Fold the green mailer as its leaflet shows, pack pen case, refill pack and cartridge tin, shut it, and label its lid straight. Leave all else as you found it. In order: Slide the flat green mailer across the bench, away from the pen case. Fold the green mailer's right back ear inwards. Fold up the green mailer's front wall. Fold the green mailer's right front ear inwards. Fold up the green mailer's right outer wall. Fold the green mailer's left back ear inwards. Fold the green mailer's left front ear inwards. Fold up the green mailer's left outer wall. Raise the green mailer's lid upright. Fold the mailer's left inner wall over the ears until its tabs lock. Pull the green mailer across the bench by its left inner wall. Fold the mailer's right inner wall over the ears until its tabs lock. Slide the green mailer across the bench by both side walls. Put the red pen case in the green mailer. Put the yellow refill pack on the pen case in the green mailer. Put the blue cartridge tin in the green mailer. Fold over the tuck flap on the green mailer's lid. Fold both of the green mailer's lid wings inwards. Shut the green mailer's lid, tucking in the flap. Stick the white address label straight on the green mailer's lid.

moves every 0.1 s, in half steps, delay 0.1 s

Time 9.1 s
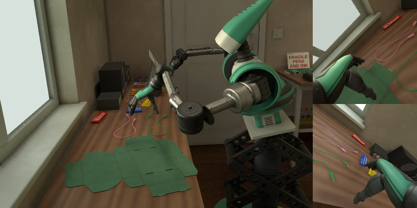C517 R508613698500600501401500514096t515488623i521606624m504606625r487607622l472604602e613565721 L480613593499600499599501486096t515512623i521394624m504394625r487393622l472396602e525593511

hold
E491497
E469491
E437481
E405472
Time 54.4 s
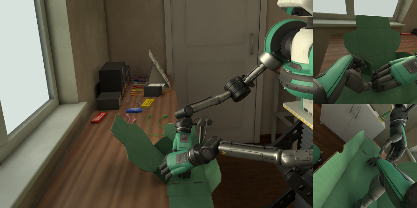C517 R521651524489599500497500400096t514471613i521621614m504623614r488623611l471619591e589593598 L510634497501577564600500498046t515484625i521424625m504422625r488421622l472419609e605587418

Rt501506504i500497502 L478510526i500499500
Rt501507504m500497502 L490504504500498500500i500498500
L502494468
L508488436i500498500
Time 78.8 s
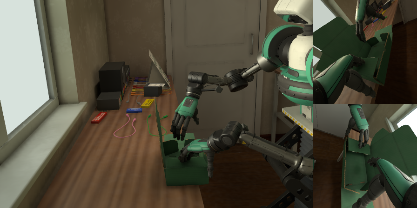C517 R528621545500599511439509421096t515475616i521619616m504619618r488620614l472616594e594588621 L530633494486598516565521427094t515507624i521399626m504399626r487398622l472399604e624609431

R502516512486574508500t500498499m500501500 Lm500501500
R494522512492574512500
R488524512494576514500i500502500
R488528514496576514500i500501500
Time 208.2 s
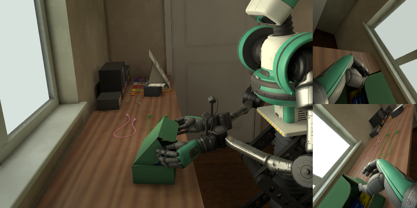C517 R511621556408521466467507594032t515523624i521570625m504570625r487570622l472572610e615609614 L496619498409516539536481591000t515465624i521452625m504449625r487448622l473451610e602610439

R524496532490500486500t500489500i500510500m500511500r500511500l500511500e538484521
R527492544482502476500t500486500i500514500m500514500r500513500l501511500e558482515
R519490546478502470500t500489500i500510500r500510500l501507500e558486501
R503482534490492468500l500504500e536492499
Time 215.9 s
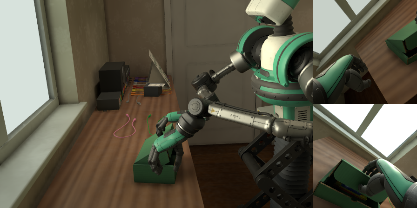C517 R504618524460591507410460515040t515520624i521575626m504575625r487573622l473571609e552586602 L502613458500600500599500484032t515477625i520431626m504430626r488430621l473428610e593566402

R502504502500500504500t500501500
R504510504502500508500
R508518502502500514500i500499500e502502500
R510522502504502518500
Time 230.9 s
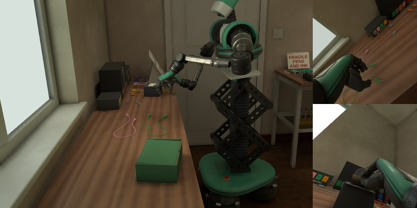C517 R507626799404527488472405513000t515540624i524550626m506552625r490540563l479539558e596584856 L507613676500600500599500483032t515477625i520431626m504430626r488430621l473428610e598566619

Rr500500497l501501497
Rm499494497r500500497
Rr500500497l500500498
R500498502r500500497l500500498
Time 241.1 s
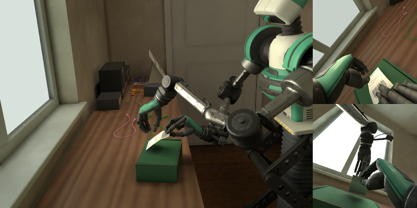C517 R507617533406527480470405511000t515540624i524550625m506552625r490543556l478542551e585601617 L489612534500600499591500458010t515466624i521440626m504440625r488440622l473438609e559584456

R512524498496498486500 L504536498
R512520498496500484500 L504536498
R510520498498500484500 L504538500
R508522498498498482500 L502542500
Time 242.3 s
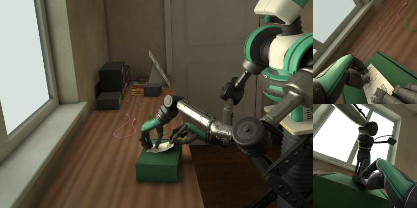C517 R510627532413544477453413513000t515540624i524550626m507552624r490543556l478542551e588603618 L490629534499600500591500458010t515466624i521441625m504440625r488440622l473438609e564591456

Rt499500500
Rt500501500i500503501m501503500
Ri500503501m501503500
Rt501500500i500503501m500503500 Li501499500
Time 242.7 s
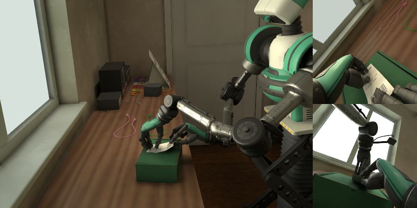C517 R511627532413543477453413513000t515541624i524554627m508555624r490543556l479542551e588603617 L490629534499600500591500458010t515466624i521441625m504440625r488440622l473438609e564591456

Ri501503501m500503500
Ri501503501m500503500
Rm500503500 Li500499500
Ri501503501m500503500
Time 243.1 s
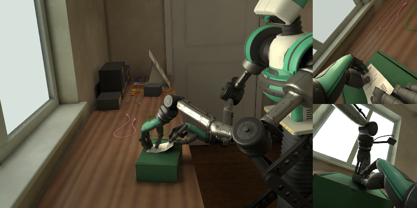C517 R510627532413543477453413513003t515540624i525558628m508559624r490543556l479542551e588603618 L490629534499600499591500458010t515466624i522441625m504440625r488440622l473438609e564591456

Rm500503500
Rm501503500
Ri501503501m501503500
Rm501504500 Lt500501501
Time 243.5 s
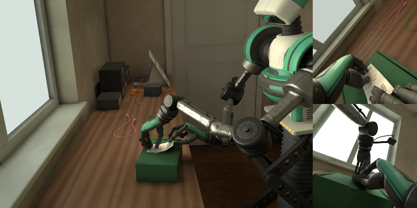C517 R510627532413543477453413513006t515540624i526560628m508563624r490543556l479542551e588603618 L490629534500600499591500458010t515466624i521440625m504440625r488440622l473438609e564591456

R504500500i501503500m500504500
R516500498m500504500e500498504
R532500495m500504501
R540502493t500501500i500503501m501504501 Li499500500
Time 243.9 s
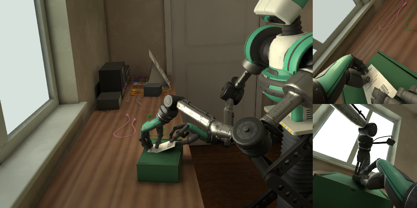C517 R513627532413543477453413513009t515539625i526560628m509567624r490543556l479542551e588603618 L490629534500600499591500458012t515468625i521440625m504441625r488440622l473438609e564591456

R540500493 L500504498500498500500t500498499
R526498497500498500500
R510500498i501503500 Lt500496499
hold
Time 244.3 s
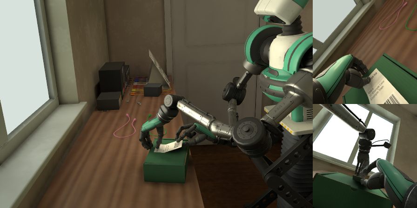C517 R519627531413544477453413513012t514539625i526563629m510571625r490543556l479542551e591604618 L490629534500600500591500459013t516468625i520440625m504441625r488440622l473438609e564591456

Ri501503500 Lt499496499i501500500
R500498500t501494499i497496497m497489500r500498507l500498506 L500502500
R494490502t501487499i497503498m497494500 L506492504500502500500t499495498e496494496
R488484504t501486499i498501498 L516480506e496494492
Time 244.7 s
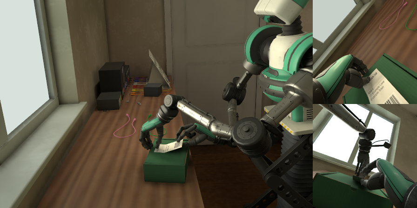C517 R519627531413544477453413513012t514537624i525562627m508565626r490542560l479540554e591604618 L490629534500600499591500459010t515466624i521440625m504441625r488440622l473438609e564591456

R490488504t501488499m499501500 L542484499t500499500e511504478
R496498502r500500502l500500502 L564498492t500502501
L550510491
R500502500t500500501r500500502 L520516496
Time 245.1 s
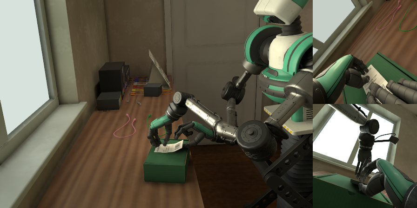C517 R517625531413544477453413513026t516523623i524565626m506564625r490541564l478539557e590603619 L500627534500600500591500458009t515465624i521440625m504440625r488440622l473438609e566592452

Rt500502501l500500501 L502518500t500501500
Rt500503501r500499501 L498516502
Rt500504500r500499501l501500501 L500512500
Rt500504500 Lt501500500
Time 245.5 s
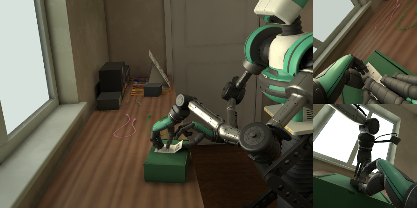C517 R517625531413544477453413513025t515524624i524565626m506565625r490541565l478539559e590603619 L501629533499600500591500458010t514466624i521441625m504441625r488440622l473438609e568593451

R508498498t500504500
R518498496t500504500 Li499500501
R524498497 Lt501499500m500498501
R522498497
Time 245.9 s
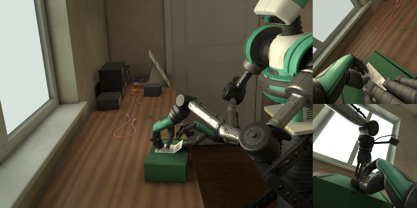C517 R520625531413543477453413513021t515528625i524565626m506565625r490540566l479539559e591603619 L501629534500600500591500458010t515467624i521442625m504441625r488440622l473438609e568593451

Rt500501500 Li500498501
R502500498t500499500
Rt500499500
Li500497501
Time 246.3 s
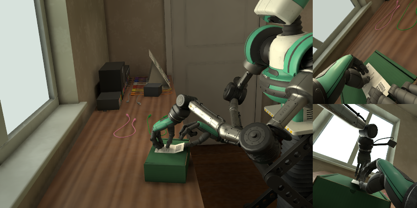C517 R522625530413543477453413513020t515529625i524565626m506565625r490540566l479539559e592604619 L501629534499600500591501458009t515466624i521442625m504441625r488440622l473438609e568593451

Lm499498501
Li501496501
hold
R496500500 Lm500498501
Li500495501
R498500500
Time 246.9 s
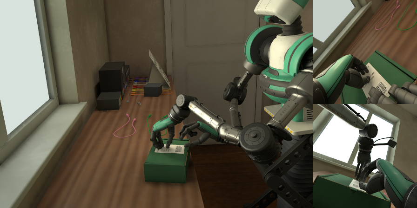C517 R522625530413543477453413513021t515529625i524565626m506565625r490540566l479539559e592604619 L501629534499600500591501458009t515466624i521442625m504441625r488440622l473438609e568593451

hold
hold
R544490513 L506494496t499501500i500495501
R585478534e533484543 L514480494
R582474568e536462569 L530480495i500499500
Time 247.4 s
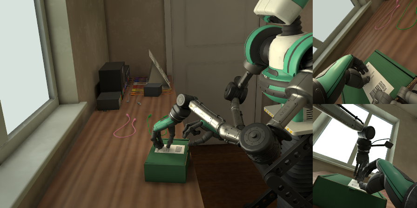C517 R531623534413544477453413513021t515529625i524565626m506565625r490540566l479539559e596602624 L502628533500600500591500458013t515466624i521437626m504439626r488440622l473438609e568593450

R560476597500502502500e536440585 L544494493i500503499m500501499
R547478611e538422589 L534514495
R541478605e536416579 L514524498
R524486565 L502518498i500501500
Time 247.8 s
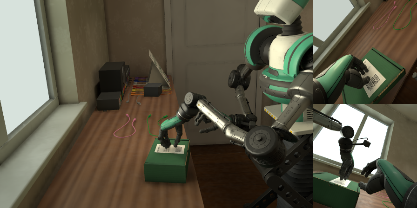C517 R541618553413543477453413513021t515529625i524565626m506565625r490540566l479539559e602591638 L509629532500600500591500458011t515466624i521440625m504440625r488440622l473438609e570594447

R507496524 L496506498
L478504497
L460504497
L450502499
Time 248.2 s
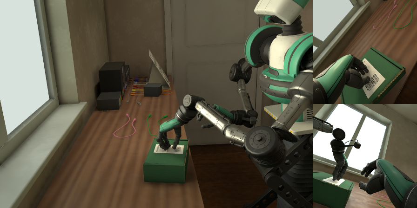C517 R543617559413543477453413514021t515529625i524565626m506565625r490540566l479539559e604584644 L506630532500600500591500458010t515466624i521442625m504441625r488440622l473438609e571594448

R500500500 L452502501i500498501m501500501
L470502499t501500500i500497501m501499501
L490502500
Lm500498501
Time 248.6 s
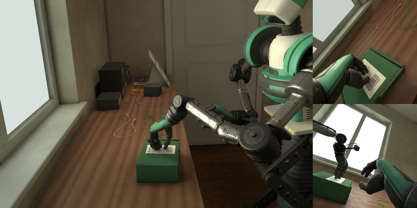C517 R543617559413543477453413514021t515529625i524565626m506565625r490540566l479539559e605584644 L498630532500600500591500458009t515466624i521442625m505442625r488440622l473438609e567593451

Li500496501
L500502498500498500500
L504492496500492500500
L514482494500488500500i500497501m499498501
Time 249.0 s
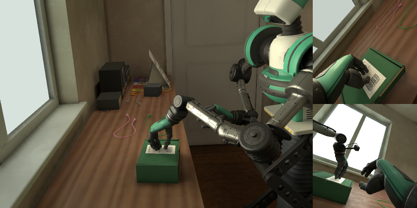C517 R543617559413543477453413514021t515529625i524565626m506565625r490540566l479539559e605584644 L498629532500600500591500459011t515466624i521440625m505440625r488440622l473438609e567593451

L542484493500492500500i500500501m499500500
L564496492i500502500
L546514495e519508478
L516524498
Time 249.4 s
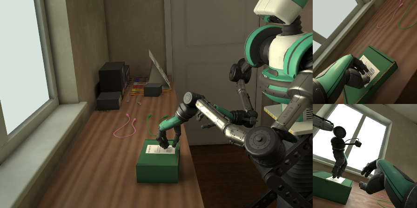C517 R543617559413543477453413514021t515529625i524565626m506565625r490540566l479539559e604584644 L508628530499600500593500463011t515466624i521440626m504440626r488440622l473438609e571595448

L500518500
hold
Li500499500
Lm501499500
Li500498500
hold
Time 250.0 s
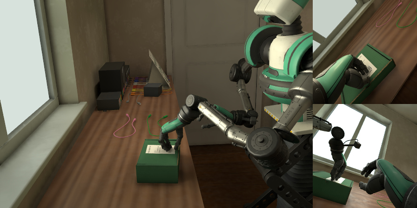C517 R543617559413543477453413514021t515529625i524565626m506565625r490540566l479539559e604584644 L508630530499600500593501464010t515466624i521441625m504441625r488440622l473438609e572595446

Rt500498500i500502500m500502500 L502502500t500503500i501494500m500496500r500496500l500496500
Rt500493500i500508500m500508500 L502482500t500509500i501487500m500489500r500491500l500492500
Rt500487500i500513500m500513500 L500460492t500514500i501480500m500482500r500490500l500487500
Rt500484500i500516500m500516500 L505454458t500517500i500482500m500483500r500484500l499484500
Rt500482500i500517500m500517500 L514462422t500518500i499485500m500484500r500484500l500482500
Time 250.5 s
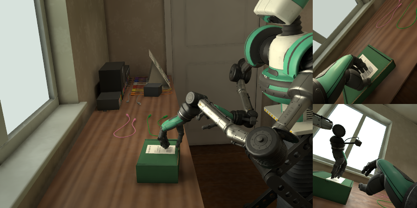C517 R543617559413543477453413514035t515522625i524572626m506572625r490540566l479539559e604584644 L509626530500600500593500464030t515474624i522429625m504430625r488432622l472430610e571594446

Rt500482500i500517500m500518500 L518468404t500518500i499487500m500485500r500482500l501485499
Rt500482500i500517500m500518500 L518468400t500518500i500485500m500484500r500482500l501487497
Rt500483498i499513499m500518499 L518468402t500517500i500484500m500483500r500482500l500488495e544460417
Rt500489498i500510498 L518468404t500516499i500488500m500484500r500486500l499487494e548452421
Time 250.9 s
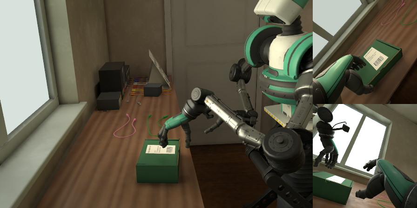C517 R543617558413543477453413514081t515499625i524595626m506595626r490540566l479539559e604584644 L512618510499600500593500464072t515496624i521409625m504409625r487410622l473409609e578589430

Ri500506498 L518470402r500491500l499490495e554448425
Rm500502500 L516470402i500496499r500494499e558440429
L516470402
L516470410
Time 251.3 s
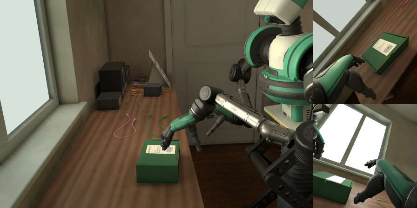C517 R543617559413543477453413514096t515488623i524605624m506606625r490540566l479539559e604584644 L516612489500600500593500464096t515512623i521396625m504394625r487395622l472396602e590578413

L511482446r500499500
L502492482
hold
hold
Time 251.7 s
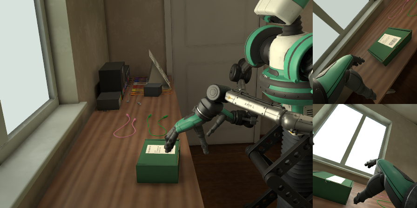C517 R543617558413543477453413514096t515488623i524606624m506607625r490540566l479539559e605584644 L519607477500600500593500463096t515512623i521394624m504393625r487393621l472395602e599567405

hold
hold
hold
hold
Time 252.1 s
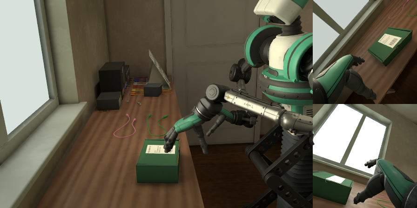C517 R543617559413543477453413514096t515488623i524606624m506607625r490540566l479539559e604584644 L518607477500600500593500463096t515512623i521394624m504393625r487393621l472395602e599567406

hold
hold
hold
hold
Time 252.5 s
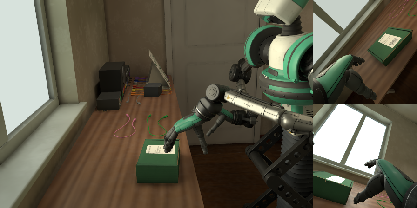C517 R543617559413543477453413514096t515488623i524606624m506607625r490540566l479539559e604584644 L518607477500600500593500464096t515512623i521394624m504393625r487393621l472395602e599568406

hold
hold
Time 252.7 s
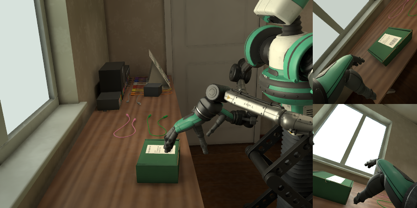C517 R543617559413543477453413514096t515488623i524606624m506607625r490540566l479539559e604584644 L518607477500600500593500464096t515512623i521394624m504393625r487393621l472395602e599568406

hold
hold
hold
hold
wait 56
done
